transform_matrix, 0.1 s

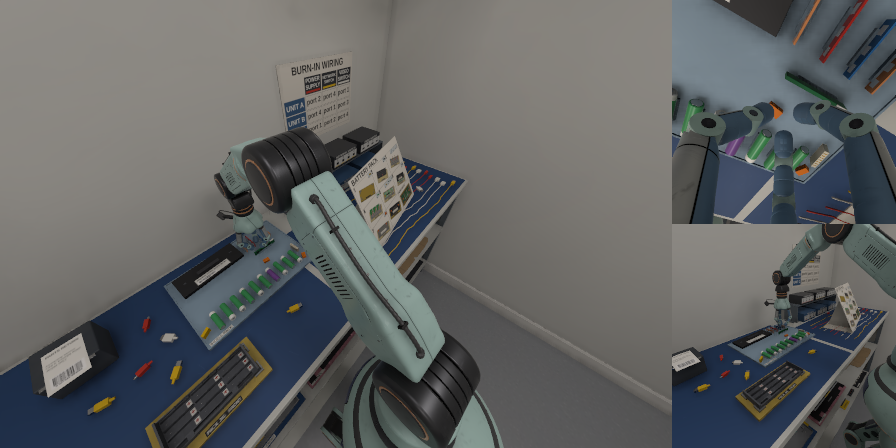R 573 -50 82, -1 1 -100, 2 -100 -1, 21, tips 0 -19 147, 16 9 146, -16 9 146. Base. Camera 26 149 680, 47 -53 -70, -75 -66 0
matrix: 1.000 0.020 -0.006 0.573 0.020 -1.000 0.008 -0.050 -0.006 -0.008 -1.000 0.082; gripper: 0.021; thumb: 0.000 -0.019 0.147; index: 0.016 0.009 0.146; middle: -0.016 0.009 0.146
base: 0.000 0.000 0.000

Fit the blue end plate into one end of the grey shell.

matrix: 1.000 0.029 0.004 0.618 0.029 -1.000 -0.003 -0.088 0.004 0.003 -1.000 0.074
